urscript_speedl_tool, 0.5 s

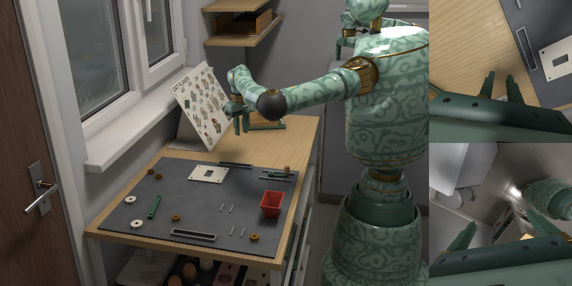R 617 563 2069, -1 100 0, 45 0 -89, 110. L 69 656 1491, 0 100 0, -85 0 -53, 26. Base. Camera 772, -2 43 90, 100 5 0

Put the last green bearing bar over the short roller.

speedl(in_tool([0.000, 0.000, 0.000, 0.00, 0.00, 0.00]), a=5) # right
rq_move(0) # right
speedl(in_tool([0.104, 0.208, 0.032, 0.00, 0.00, 0.60]), a=5) # left
rq_move(195) # left
set_base([0.000, 0.000, 0.000])
